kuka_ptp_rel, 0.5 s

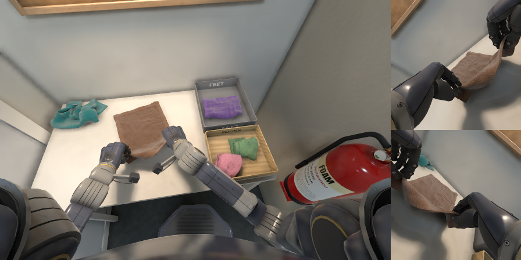R joints 1 6 -53 98 -21 -50 31, 418 111 910, 30 18 -94, 81 47 35, 0, tips 16 43 125, 21 57 126, 4 51 127, -13 47 121, -27 49 110. L joints -37 -48 31 124 -10 -28 39, 359 277 911, 36 3 -93, -93 -9 -36, 0, tips 13 -36 125, 22 -52 126, 4 -51 127, -13 -47 122, -27 -48 109. Torso joints 661. Base. Head 0 58. Camera 100 1 1508, 53 0 -85, 0 -100 0

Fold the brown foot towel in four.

R: PTP_REL {A1 1.41, A2 -7.84, A3 1.06, A4 0.87, A5 -1.79, A6 1.57, A7 -3.80}
L: PTP_REL {A1 4.55, A2 -1.96, A3 -6.96, A4 -1.64, A5 -3.12, A6 1.37, A7 0.28}
L: GRIP(0.0)
